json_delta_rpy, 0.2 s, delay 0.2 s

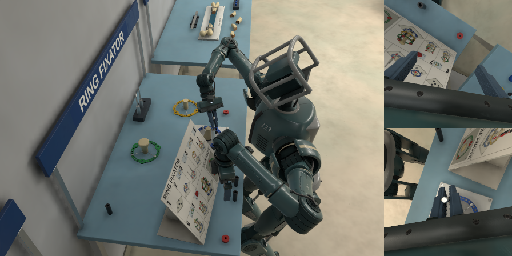R 290 -142 175, -13 54 -83, 97 25 0, 7. L 334 279 296, 0 0 -100, 0 100 0, 110. Base. Camera 503 971 1245, -7 -72 -69, -99 13 -3

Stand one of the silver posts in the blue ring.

{"right": {"position": {"x": -0.4, "y": -0.5, "z": -3.8}, "grip": 0.00}}
